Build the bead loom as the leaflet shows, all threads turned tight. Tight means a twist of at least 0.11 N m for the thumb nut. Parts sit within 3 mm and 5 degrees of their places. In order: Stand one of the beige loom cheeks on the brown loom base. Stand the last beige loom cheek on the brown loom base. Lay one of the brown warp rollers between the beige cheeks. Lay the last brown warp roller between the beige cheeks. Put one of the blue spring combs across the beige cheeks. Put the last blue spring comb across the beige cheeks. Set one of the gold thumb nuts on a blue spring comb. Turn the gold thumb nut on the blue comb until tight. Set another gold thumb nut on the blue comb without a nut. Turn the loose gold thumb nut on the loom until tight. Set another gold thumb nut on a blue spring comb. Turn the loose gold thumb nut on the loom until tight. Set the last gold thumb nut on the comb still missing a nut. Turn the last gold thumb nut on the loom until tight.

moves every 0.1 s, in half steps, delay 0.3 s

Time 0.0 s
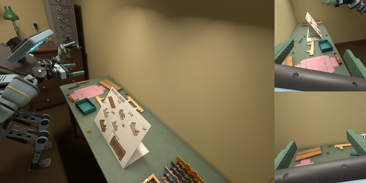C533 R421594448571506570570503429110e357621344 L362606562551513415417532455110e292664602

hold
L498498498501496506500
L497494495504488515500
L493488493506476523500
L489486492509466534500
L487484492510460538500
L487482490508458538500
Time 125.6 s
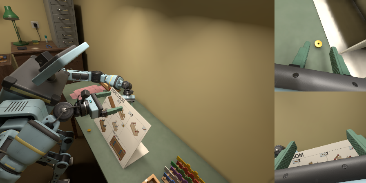C533 R490594374584506554554503416110e405621284 L506679441514564425402500482044e429646515

L503522482
L502510490
hold
L500500500500502500500
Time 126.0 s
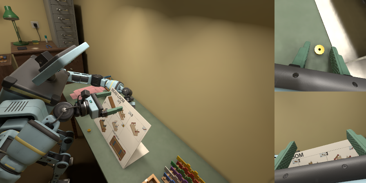C533 R490594374584506554554503416110e405621284 L507687435514564425402500482044e430650509

L500500502500502500469
hold
hold
hold
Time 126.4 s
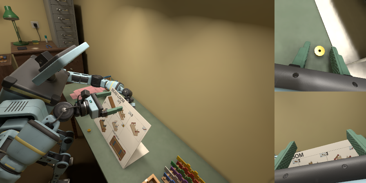C533 R490594374584506554554503416110e405621284 L508688434513564425402500482036e430650508

hold
hold
L498478500
L496454506500496500500e499472526
L481446531502490500500
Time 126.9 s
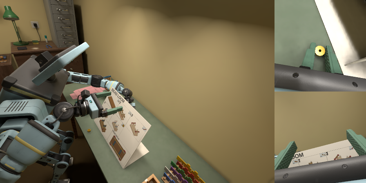C533 R490594374584506554554503416110e405621284 L508688435513564425402500482021e430650508

L463448558506484502500
L454450574506478504500
L450454579506476504500
L448458579504476504500
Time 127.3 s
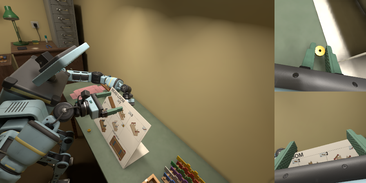C533 R490594374584506555554503416110e405621285 L503677441519566427403500475021e427643521

L446460579504476504500
L446462581504476504500e434458575
L446464583504474504500
L446468585504474504500
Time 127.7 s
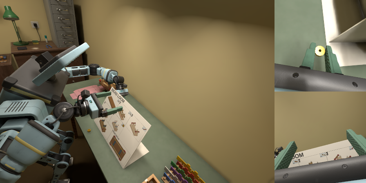C533 R490594374584506555554503416110e405621285 L492668459530569435410499457021e414635542

L446472585504474502500
L444472585504474502500
L444474585504474502500
L444478587502472500500e408486543
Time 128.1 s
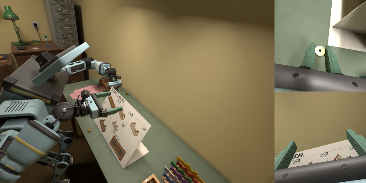C533 R490594374584506555554503416110e405621285 L479661477542572444420499439021e397628556

L444480587502472500500
L442482589502472500500
L442482587500474498500
L442486589500474498500
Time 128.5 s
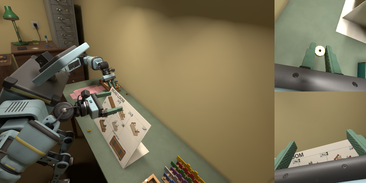C533 R490594374584506555554503416110e405621285 L467656496552573455435500424021e376625566

L442488589500472498500
L440492589500472498500
L440496589500472496500
L442500589498472496500
